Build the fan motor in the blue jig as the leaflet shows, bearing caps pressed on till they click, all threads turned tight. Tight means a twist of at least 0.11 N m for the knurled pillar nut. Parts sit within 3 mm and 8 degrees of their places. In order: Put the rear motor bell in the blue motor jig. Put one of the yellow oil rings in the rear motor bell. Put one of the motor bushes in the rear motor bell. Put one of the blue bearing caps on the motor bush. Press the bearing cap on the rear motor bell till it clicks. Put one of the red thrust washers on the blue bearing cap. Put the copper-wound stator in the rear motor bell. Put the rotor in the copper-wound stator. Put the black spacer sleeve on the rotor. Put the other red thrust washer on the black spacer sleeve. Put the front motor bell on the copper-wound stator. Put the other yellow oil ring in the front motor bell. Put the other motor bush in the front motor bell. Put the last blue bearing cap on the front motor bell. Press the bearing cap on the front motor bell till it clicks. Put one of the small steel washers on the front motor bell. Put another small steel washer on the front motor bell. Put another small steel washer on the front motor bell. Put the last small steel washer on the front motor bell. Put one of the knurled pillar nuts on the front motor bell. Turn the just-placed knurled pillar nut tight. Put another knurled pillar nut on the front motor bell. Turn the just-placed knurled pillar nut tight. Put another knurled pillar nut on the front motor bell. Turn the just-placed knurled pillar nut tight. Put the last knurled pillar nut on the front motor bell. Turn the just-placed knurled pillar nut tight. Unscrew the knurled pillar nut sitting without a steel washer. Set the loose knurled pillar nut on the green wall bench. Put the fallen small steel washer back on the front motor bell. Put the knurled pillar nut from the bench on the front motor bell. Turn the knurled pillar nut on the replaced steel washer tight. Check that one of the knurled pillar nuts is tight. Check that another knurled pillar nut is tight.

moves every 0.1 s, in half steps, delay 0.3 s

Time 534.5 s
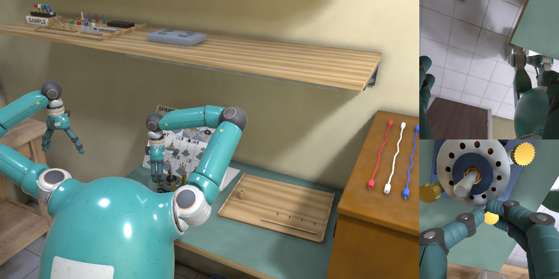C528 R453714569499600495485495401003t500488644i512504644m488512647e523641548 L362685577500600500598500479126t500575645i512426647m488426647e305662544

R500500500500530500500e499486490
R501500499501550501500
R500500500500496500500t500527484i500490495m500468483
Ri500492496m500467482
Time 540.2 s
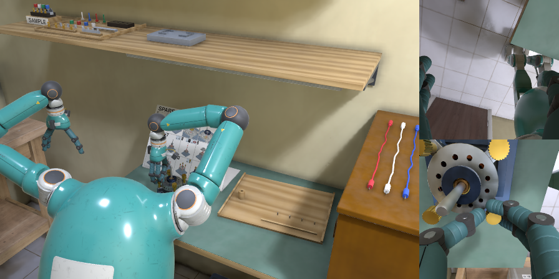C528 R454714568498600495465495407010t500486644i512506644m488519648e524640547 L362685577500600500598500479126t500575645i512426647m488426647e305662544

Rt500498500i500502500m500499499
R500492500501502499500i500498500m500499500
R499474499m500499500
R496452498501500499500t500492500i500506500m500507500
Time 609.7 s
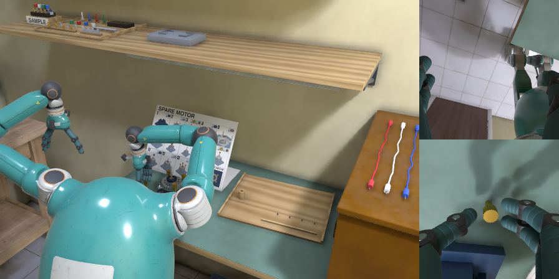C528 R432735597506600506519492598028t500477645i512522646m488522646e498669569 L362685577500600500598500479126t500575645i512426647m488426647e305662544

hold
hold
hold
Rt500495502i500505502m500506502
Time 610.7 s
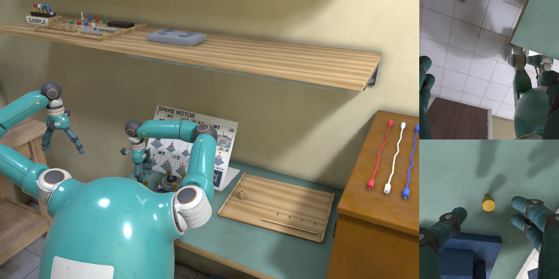C528 R432730597506600506519492598082t500449651i512548651m488549651e498667568 L362685577500600500598500479126t500575645i512426647m488426647e305662544

Rm500503499
hold
Rt500502500i500497500m500497500
R502492496t500512500i500489500m500488500
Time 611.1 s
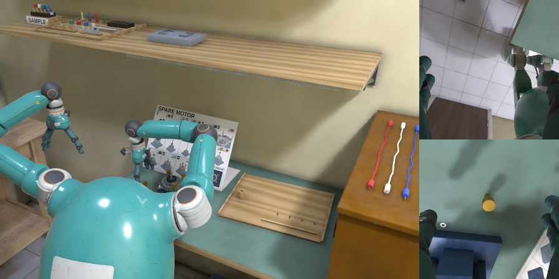C528 R432730597506600506519493598126t500426646i512573647m488573646e498667568 L362685577500600500598500479126t500575645i512426647m488426647e305662544

R502484490499502501500t500512500i500488500m500488500
R501484480497504503500t500510500i500489500m500488500
R503492473497504503500t500507500i500489500m500488500
R505498469496506501500t500506500i500488500m500488500
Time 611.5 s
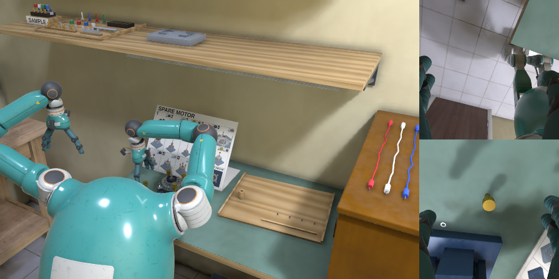C528 R432728596506600506520493598112t500435646i512563647m488563647e499666568 L362685577500600500598500479126t500575645i512426647m488426647e305662544

R505504463494506502500t500506500i500489500m500488500
R504508459494508505500t500506499i500489497m500488496
R505512458494508505500t500507499i500488492m500488491
R507516459496508504500t500508500i500487487m500487485
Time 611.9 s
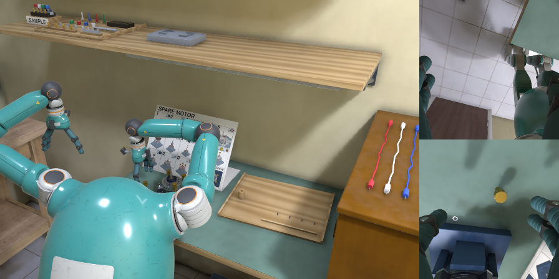C528 R433727590505600503523496597092t500442646i512552647m488551647e502665567 L362685577500600500598500479126t500575645i512426647m488426647e305662544

R505518461496508504500t500509498i500488487m500489488
R505520463496506504500t500510494i500489492m500489493
R503522468494504502500t500510490i500490496m500490497
R503522473496504501500t500511487i500490499m500488499e508506501
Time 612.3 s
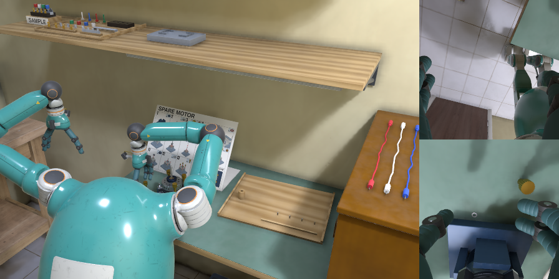C528 R434731580501600499530501595063t500453645i512533634m488532633e507667567 L362685577500600500598500479126t500575645i512426647m488426647e305662544

R503522479497504503500t500511490i500488500m500489500e507504499
R502522485497504503500t500509494i500495500m500495500
R502522490t500507498i500495500m500496500
R502514496t500505500i500497500
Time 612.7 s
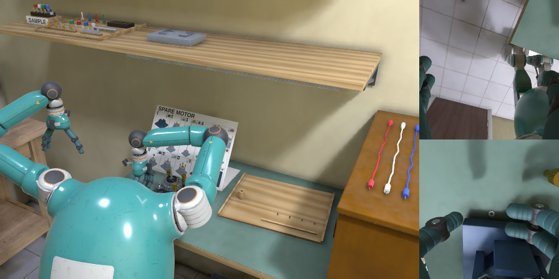C528 R435735574500600496532504595039t500466633i512523631m488521630e509669567 L362685577500600500598500479126t500575645i512426647m488426647e305662544

R499506499t500507500
Rt500507500
Rt500506500
Rt500505500
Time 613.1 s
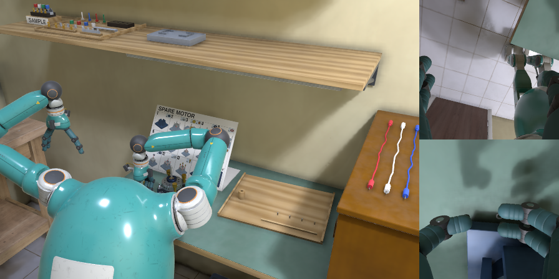C528 R435738572499600495534505594025t500475630i512516631m488516631e509671567 L362685577500600500598500479126t500575645i512426647m488426647e305662544

Rt500501499i500499499m500499500
R501504501t500501499
R504508502t500501499i500498499
R504510502t500504499i500497499m500497499
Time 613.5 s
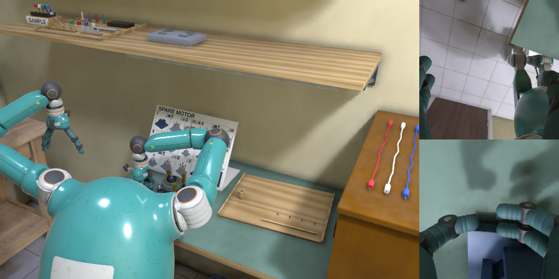C528 R435739572499600495534505594017t500482630i512515631m488515630e509671567 L362685577500600500598500479126t500575645i512426647m488426647e305662544

R504510502t500502500i500501500m500501500
R503512500t500501501i500501501
R500512500m500501501
R500510500
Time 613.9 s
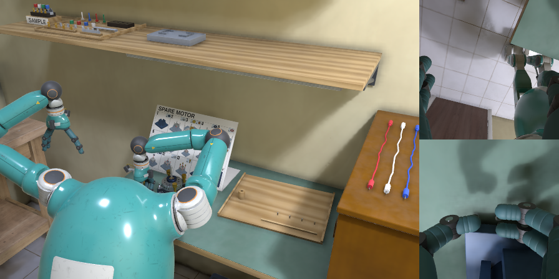C528 R436740572498600495534505594013t500484629i512513630m488514630e510672567 L362685577500600500598500479126t500575645i512426647m488426647e305662544

R500510500
R500510500
R500510500
R500510500
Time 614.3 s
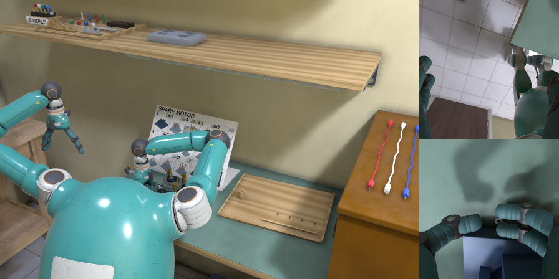C528 R436743572498600495534505594014t500484630i512515631m488515631e510673568 L362685577500600500598500479126t500575645i512426647m488426647e305662544

R500512500
R500512500
R500510500
R500510500
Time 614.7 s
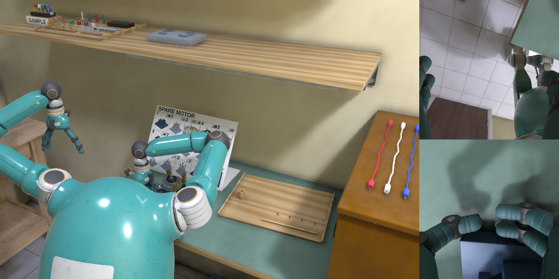C528 R436745572499600495534505594014t500484630i512515631m488515631e510675568 L362685577500600500598500479126t500575645i512426647m488426647e305662544

R500500500m500501500
hold
Rm500502501
hold
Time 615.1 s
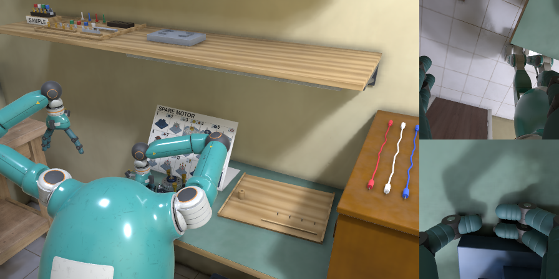C528 R436746573498600495534505594013t500484630i512515630m488513630e510675568 L362685577500600500598500479126t500575645i512426647m488426647e305662544

hold
hold
hold
R497500503
R494500502
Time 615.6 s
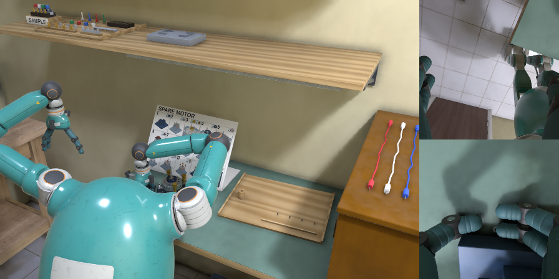C528 R436746572498600495534505594014t500484630i512515631m488515630e510675568 L362685577500600500598500479126t500575645i512426647m488426647e305662544

R490502504
R487502506
R485500508
R485500508
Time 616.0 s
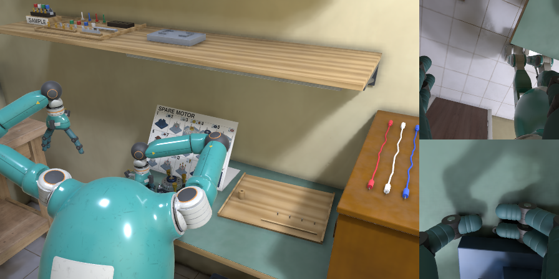C528 R434746573499600495534505594014t500484630i512515631m488515630e509675568 L362685577500600500598500479126t500575645i512426647m488426647e305662544

R484502509
R485502508
R488502505
Ri500501500
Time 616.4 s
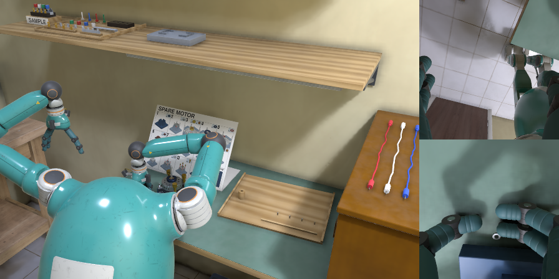C528 R432746575499600495534505594014t500484630i512515631m488515631e505676569 L362685577500600500598500479126t500575645i512426647m488426647e305662544

Rm500499500
hold
R501500499
R508492501503500500500
R515482502506500498500
R524482503507500496500
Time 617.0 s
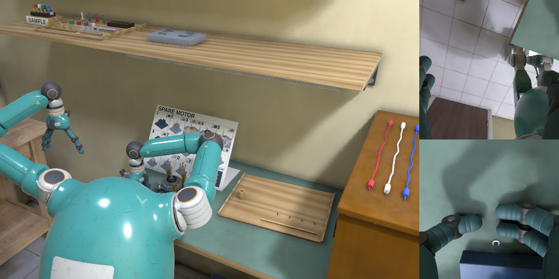C528 R430746575498600495534505594014t500484630i512515630m488515631e504676569 L362685577500600500598500479126t500575645i512426647m488426647e305662544

R532488503507500496500m500501500
R525494504
R510498502503500500500
hold
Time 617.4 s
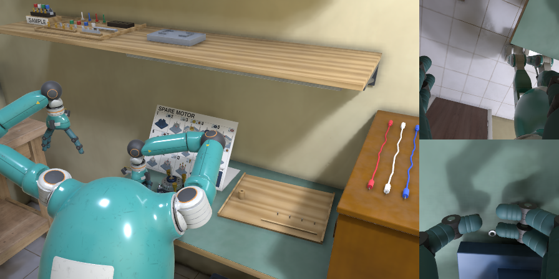C528 R435743576500600500534500594014t500484630i512515630m488514631e508673568 L362685577500600500598500479126t500575645i512426647m488426647e305662544

hold
hold
R503502497
R506502495
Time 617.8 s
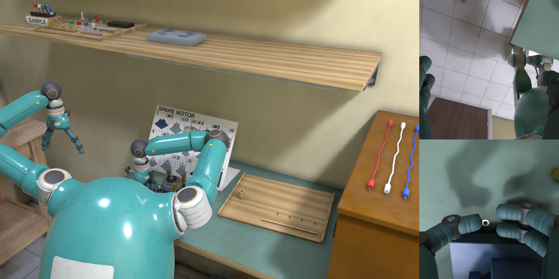C528 R436743576500600501534499594014t500484630i512515630m488515631e509673568 L362685577500600500598500479126t500575645i512426647m488426647e305662544

R507504493500498500500
R507504493500496500500
R506508495
R503510497
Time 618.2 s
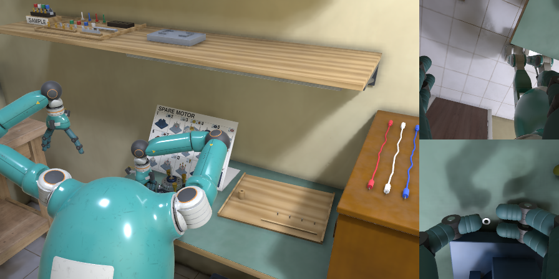C528 R437743575500600501533499594014t500484630i512515630m488515631e510673568 L362685577500600500598500479126t500575645i512426647m488426647e305662544

R501512499
R500512500
R500512500
R500512500
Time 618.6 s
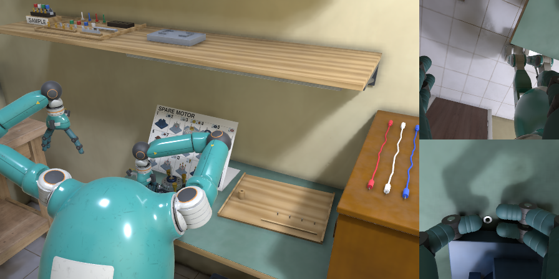C528 R438746574500600501532499595014t500484630i512515630m488515631e511674567 L362685577500600500598500479126t500575645i512426647m488426647e305662544

R500500500
hold
hold
hold
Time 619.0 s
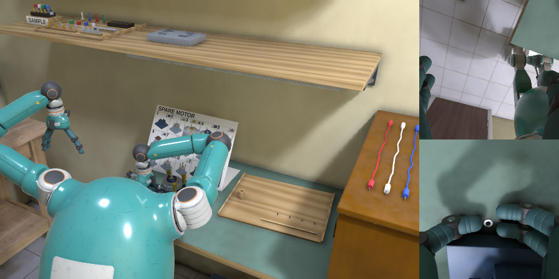C528 R438746574500600501532499595014t500484629i512515630m488515631e511675568 L362685577500600500598500479126t500575645i512426647m488426647e305662544

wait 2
R500500500t500503500i500497500m500497500
Rt500505500i500495500m500495500
Ri500495500m500495500
Rt500504500i500495500m500495500
Rt500503500i500495500m500495500
Rt500503500i500495500m500495500
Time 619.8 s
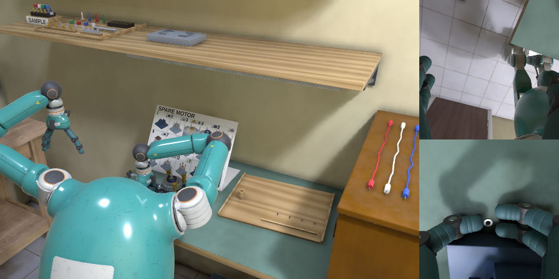C528 R438746574500600501532499595008t500488629i512512631m488512631e511675568 L362685577500600500598500479126t500575645i512426647m488426647e305662544

Rt500499500i500500499m500499499
Rt500501498i500500499m500498498
hold
Rt500503499i500499500m500497499
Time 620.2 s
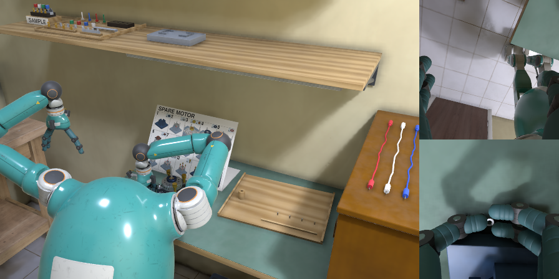C528 R438746574500600501532499595002t500489630i512507630m488510632e511675568 L362685577500600500598500479126t500575645i512426647m488426647e305662544

Rt500502499
hold
hold
R496500501
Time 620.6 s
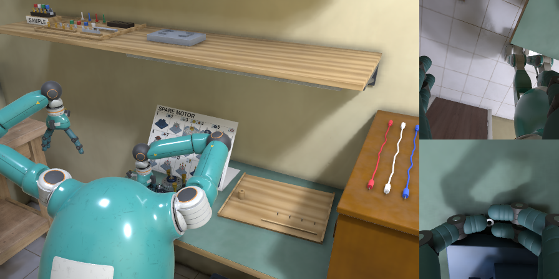C528 R438746574500600501532499595002t500489629i512507630m488510631e511675568 L362685577500600500598500479126t500575645i512426647m488426647e305662544

R491500505
R487500506
R485500508
R484500509
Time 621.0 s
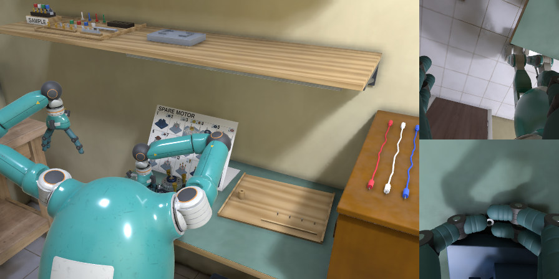C528 R438746575500600501532499595002t500489629i512506630m488510631e510675568 L362685577500600500598500479126t500575645i512426647m488426647e305662544

R485500508
R491500505
hold
hold
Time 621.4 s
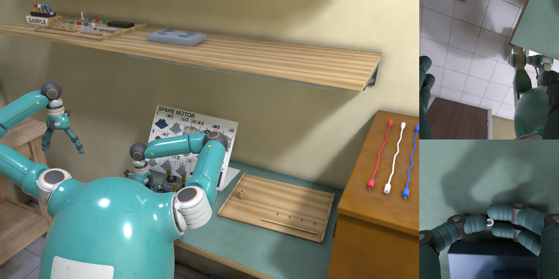C528 R434746576500600501532499595002t500489629i512506630m488510632e507675569 L362685577500600500598500479126t500575645i512426647m488426647e305662544

hold
R500474500500498500500
R503444497500492500500
R515420490500472500500
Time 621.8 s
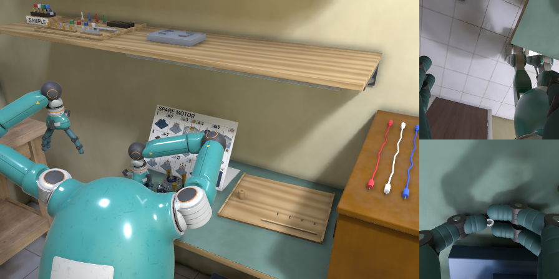C528 R434746577500600501532499595002t500489629i512506630m488510632e506675569 L362685577500600500598500479126t500575645i512426647m488426647e305662544

R528410480499448499500
R540410475499424499500
R549420470497406500500e550470475
R552434468497400500500e554478474
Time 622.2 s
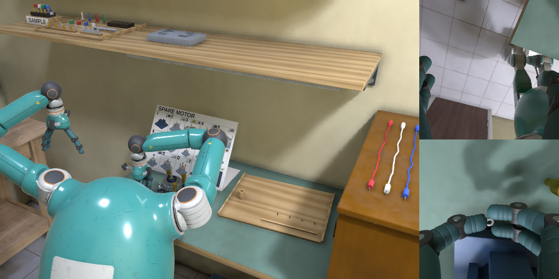C528 R436733575500600502517498598002t500489629i512506630m488510632e510668566 L362685577500600500598500479126t500575645i512426647m488426647e305662544

R552450468499402499500
R543478473499416499500
R534500481499434499500
R518506490499464499500
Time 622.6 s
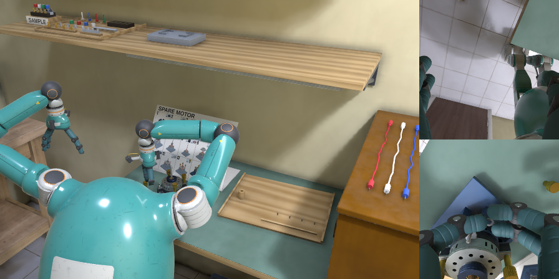C528 R448716568499600501444498583002t500489629i512506630m488510632e522663561 L362685577500600500598500479126t500575645i512426647m488426647e305662544

R506502498499488499500m500496497
hold
hold
R500506500500500500500
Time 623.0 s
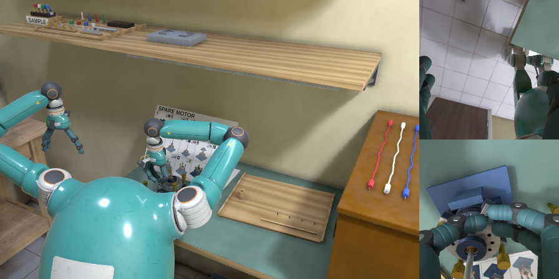C528 R452716565499600501421499562002t500489629i512506630m488510632e526666559 L362685577500600500598500479126t500575645i512426647m488426647e305662544

R500512500
R500512500
R500510500
R500506500
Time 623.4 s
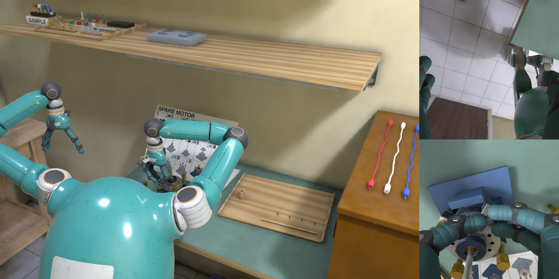C528 R452717565499600500421499561002t500489630i512506630m488509631e526666560 L362685577500600500598500479126t500575645i512426647m488426647e305662544

hold
hold
R500502500
R500504500
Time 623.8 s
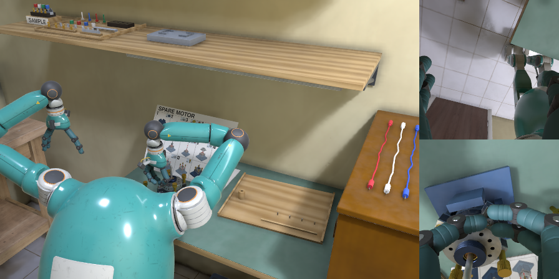C528 R452719565499600501421499561002t500489630i512506630m488509631e526667560 L362685577500600500598500479126t500575645i512426647m488426647e305662544

R501506501
hold
hold
hold
Rt500501500m500498499
